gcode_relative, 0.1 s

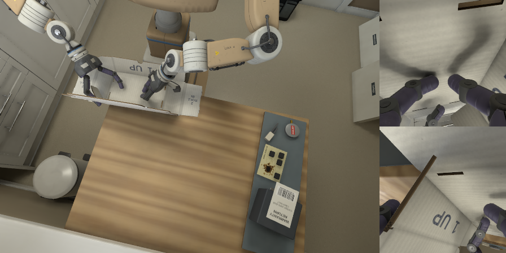R 441 -121 870, 46 58 -67, -87 43 -23, 94, tips 0 -56 146, 0 54 146. L 398 -2 849, 18 -57 -80, 98 7 18, 9, tips 0 14 146, 0 -12 146. Base. Camera 703 215 1547, -28 -2 -96, -21 98 5

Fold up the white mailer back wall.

T1 G91 G1 X-0.2 Y-0.5 Z-3.0 A-1.1 B-2.1 C0.1 S77.8
T2 G91 G1 X0.0 Y0.0 Z0.0 A0.0 B0.0 C0.0 S30.4
T2 M100 (index) 0.0 -1.2 0.0
